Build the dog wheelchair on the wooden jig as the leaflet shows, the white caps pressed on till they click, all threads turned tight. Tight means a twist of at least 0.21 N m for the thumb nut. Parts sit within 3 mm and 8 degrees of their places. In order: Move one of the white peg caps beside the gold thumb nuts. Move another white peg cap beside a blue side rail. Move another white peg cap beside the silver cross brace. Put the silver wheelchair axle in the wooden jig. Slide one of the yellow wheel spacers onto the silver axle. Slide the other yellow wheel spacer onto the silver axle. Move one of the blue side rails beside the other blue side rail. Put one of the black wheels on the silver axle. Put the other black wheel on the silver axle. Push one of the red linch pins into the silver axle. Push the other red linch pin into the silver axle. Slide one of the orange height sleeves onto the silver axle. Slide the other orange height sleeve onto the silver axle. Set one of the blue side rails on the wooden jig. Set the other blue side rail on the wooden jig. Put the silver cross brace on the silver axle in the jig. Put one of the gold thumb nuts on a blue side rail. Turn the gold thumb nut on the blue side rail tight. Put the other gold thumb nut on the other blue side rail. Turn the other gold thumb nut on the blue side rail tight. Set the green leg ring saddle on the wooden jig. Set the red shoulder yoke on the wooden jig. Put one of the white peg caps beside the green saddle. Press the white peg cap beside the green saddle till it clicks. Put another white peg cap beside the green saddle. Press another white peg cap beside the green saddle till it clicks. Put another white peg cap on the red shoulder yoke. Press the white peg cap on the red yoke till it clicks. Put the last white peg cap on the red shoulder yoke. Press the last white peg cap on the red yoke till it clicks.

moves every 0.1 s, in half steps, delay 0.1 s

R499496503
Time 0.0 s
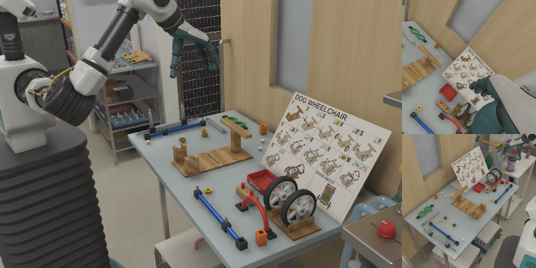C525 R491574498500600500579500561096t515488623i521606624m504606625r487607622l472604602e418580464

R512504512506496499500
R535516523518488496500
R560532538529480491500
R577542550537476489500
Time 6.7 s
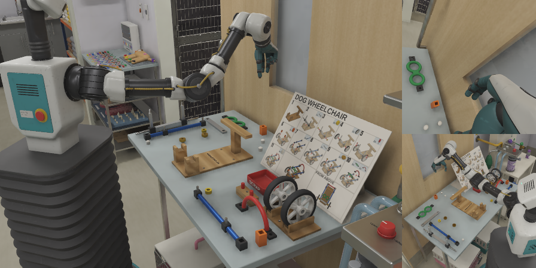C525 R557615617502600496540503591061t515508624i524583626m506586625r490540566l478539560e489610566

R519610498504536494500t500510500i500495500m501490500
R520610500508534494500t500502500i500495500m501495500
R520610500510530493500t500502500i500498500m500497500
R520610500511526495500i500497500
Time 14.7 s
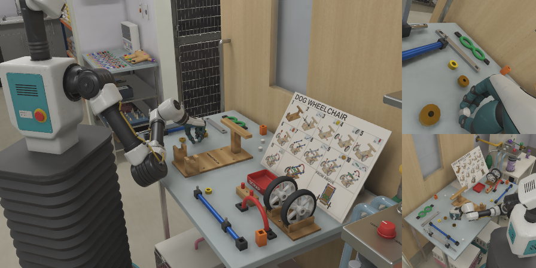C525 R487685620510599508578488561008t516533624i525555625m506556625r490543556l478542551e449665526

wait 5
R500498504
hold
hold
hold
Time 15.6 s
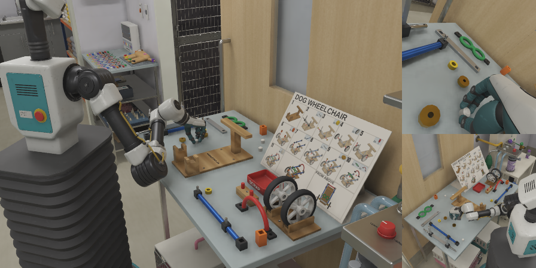C525 R487685621509599508578488561008t516533624i525555625m506556625r490543556l478542551e449665526

Rt500510497i498495498m500495498
Rt500503499i499498499m500499499
Rt500499500i500501500m500501500
Rt500497500i500503500m500503500
Rt500495500i500507500m500507500
Rt500492500i500512500m500511500r500500503l500499501
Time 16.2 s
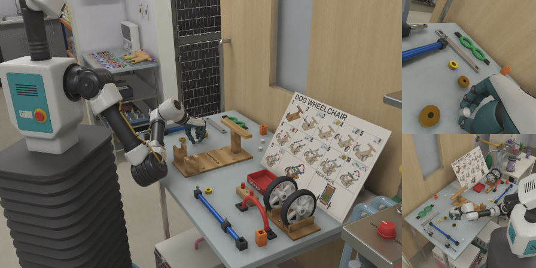C525 R487685621509599508578488561012t516531624i525557625m506558625r490543556l478542551e449665526

Rt500495500i500510500r500499504l501498505
Rt500499500i499505500m500505500r500498507l500498504
R496494502t499501500m500501500l501498506
R496478500r500500503
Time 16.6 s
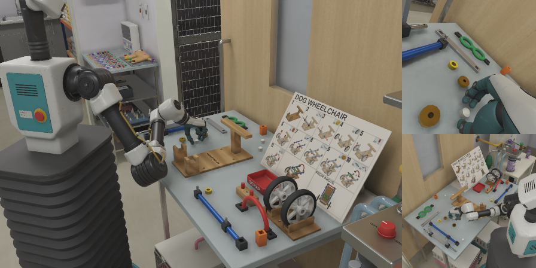C525 R487685621509599508578488561028t516525624i524568625m506568625r490541561l478540555e449665526

R493460499r500500502l501499504
R494448496r500500502
R494452496r500499502
R495470498
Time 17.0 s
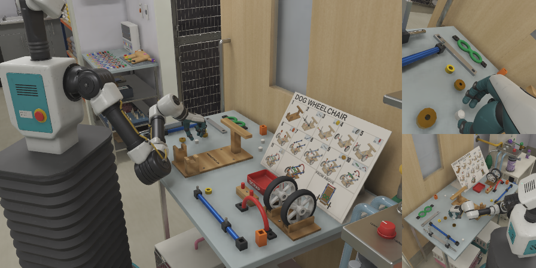C525 R486679620509599508578488561027t515526624i524567625m506568625r490541564l479539559e453662526

Rr500499501
R497496504
hold
Rt500498500i500502500m500502500
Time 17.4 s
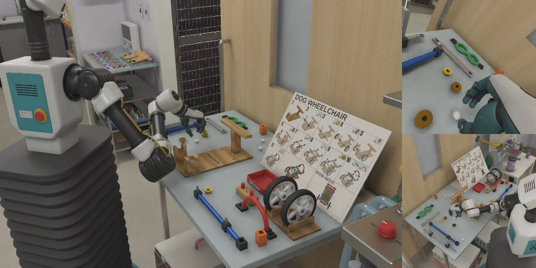C525 R486675620509599508578488561027t515526624i524567625m506568625r490540566l479539559e456660526

R502486510504500498500t500496500i500505500m500504500
R509468524507500497500
R527448538507496497500
R546434547505494496500
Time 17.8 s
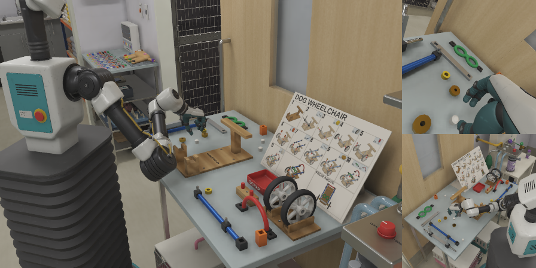C525 R487673622510599510578486561033t515523624i524571625m506571625r490540566l479539559e457660528

R567430548500492496500
R580436542496492497500
R592446531494492501500
R601456521492494502500
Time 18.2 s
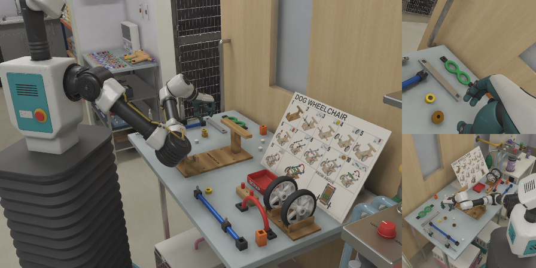C525 R502659631512599510574484565035t515522624i524572625m506572625r490540566l479539559e475645536

R604468510493496503500
R607482502495498504500
R609496492497500504500
R609510482500504504500
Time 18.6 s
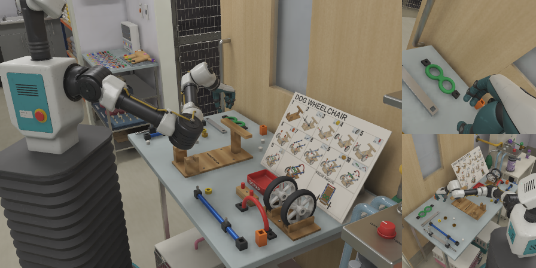C525 R521654633509599506573489568035t515522624i524572625m506572625r490540566l479539559e481636539

R604522473500506504500
R600530464502506504500
R592540456502506504500
R583548447500508504500
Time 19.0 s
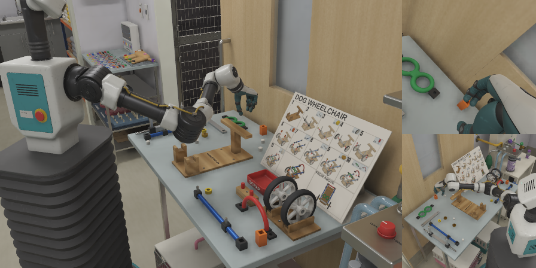C525 R543658628505600506575493566035t515522624i524572625m506572625r490540566l479539559e484632541

R563552446498508505500
R539548451495506504500
R514538460492504502500
R500524471492502502500
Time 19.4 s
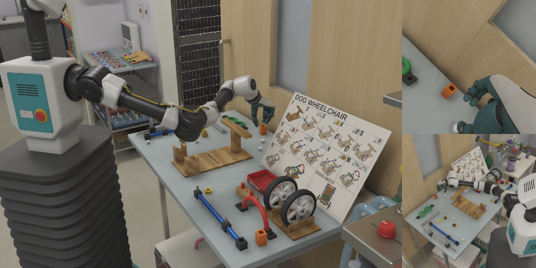C525 R557669618501600504578497562035t515522624i524572625m506572625r490540566l479539559e484630540

R497510484
R497502493
hold
hold
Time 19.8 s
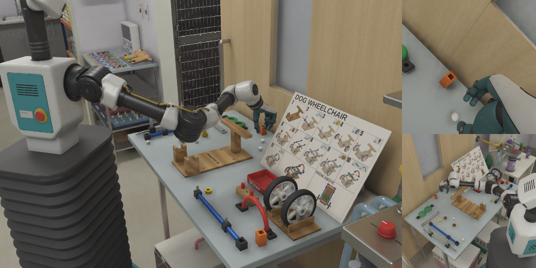C525 R557673614500600501579499561035t515522624i524572625m506572625r490540566l479539559e484630538

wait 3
R495496498498500501500
hold
R496494497
hold
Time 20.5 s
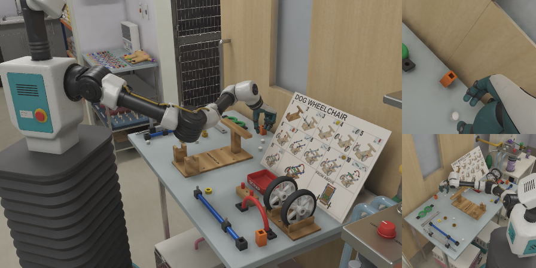C525 R557673614500600500579500561035t515522624i524572625m506572625r490540566l479539559e484630538

hold
R497500499
R497518499
R497538499
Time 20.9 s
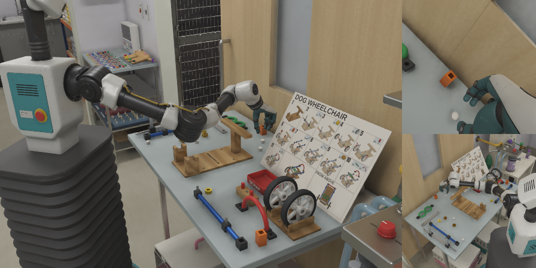C525 R557673614500600500579500561035t515522624i524572625m506572625r490540566l479539559e484630538

R497548499
R497546499501500497500
R498536501
R497526499
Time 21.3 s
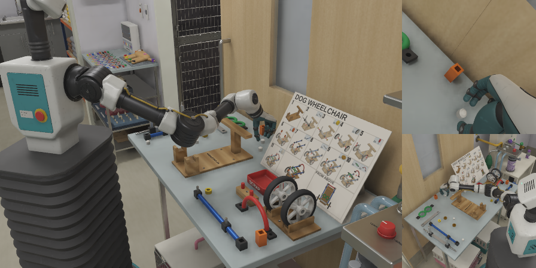C525 R557683614500600500579500561035t515522624i524572625m506572625r490540566l479539559e482635540

R497512499500500500500
hold
hold
Rt500505500i500496500m500495500
hold
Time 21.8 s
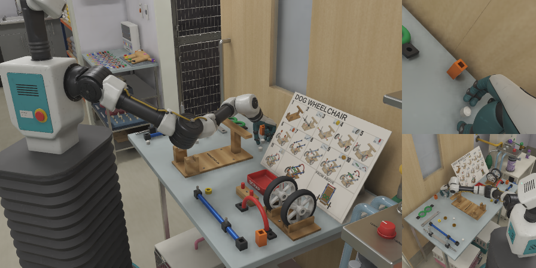C525 R557686614500600500579500561035t515522624i524572625m506572625r490540566l479539559e480638541

Ri500496500m500495500
Rt500504500i500496500m500495500
Rt500503500i500496500m500495500
Rt500503500i500496500m500495500
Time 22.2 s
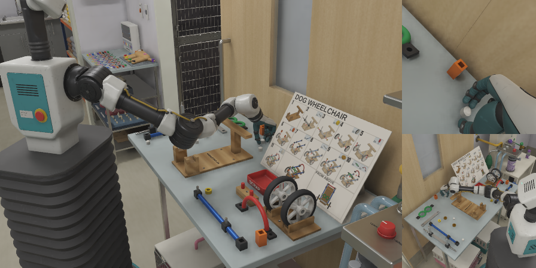C525 R557686614500600500579500561025t515527624i524567625m506566625r490540566l479539559e480638541

Rt500503500i500496500m500495500
Rt500504500i500496500m500495500
Ri500496500m500495500
Rt500504500i500496500m500495500
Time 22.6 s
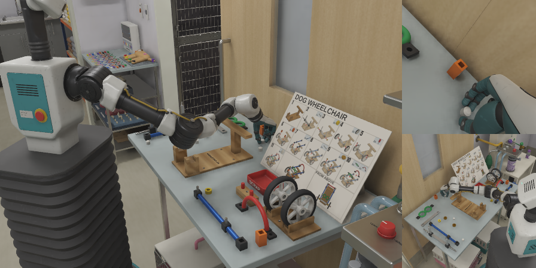C525 R557686614500600500579500561015t515531624i524562625m506560625r490540566l479539559e480638541

Rt500499500i500496500m501500500
Ri500495500
Ri500495500
Rt500505499i500499500m500497499
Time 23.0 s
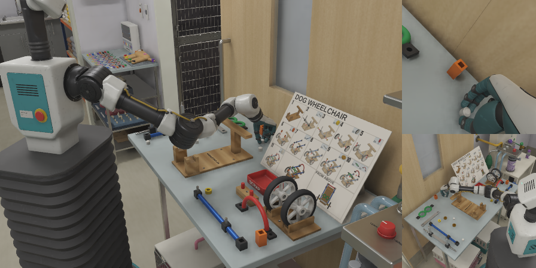C525 R557686614500600500579500561012t515531625i524558626m507558626r490540566l479539559e480638541

Rt501511498i499499499m499494498r500500498l500501499
Rt501511497r500500497l501500497
R497494499t501510497i499497498
R497490499i499495498m500494497r500500497l501500497
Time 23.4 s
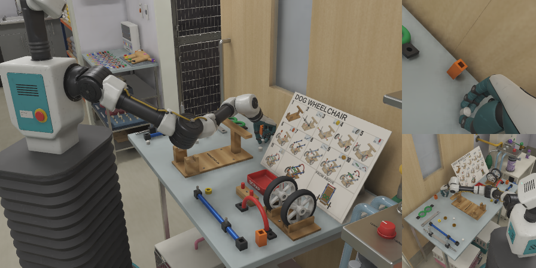C525 R557686614500600500579500561009t515533624i523558625m506557626r490540564l479539558e480638541

R497482499r500500497l501500497
R497474499
R497468499t500509498r500500497l500500498
R497474499
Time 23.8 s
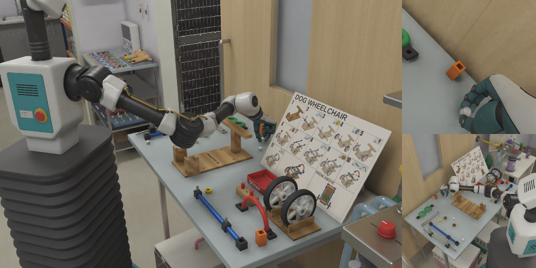C525 R557682614500600500579500561009t516533624i523557625m506557625r490540561l480539554e481636540

Rt499510497r500501497l500501498
hold
Rt499511497
Rt500511497r500501498l500501499
